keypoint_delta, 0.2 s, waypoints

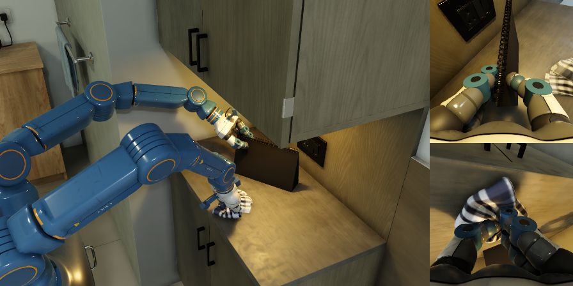R 40 835 1018, 16 88 44, -55 -29 78, 0, tips 0 -11 114, 17 2 117, -17 4 118. L 95 737 1221, 77 59 -26, -39 11 -91, 8, tips 0 18 117, 15 -10 121, -15 -14 119. Camera 862, 0 52 85, 100 1 0

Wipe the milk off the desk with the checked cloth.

R511508471498501497498501497t500507496i498490493m502492495 L501503499503500508497501494t500495499i500501498m500504499
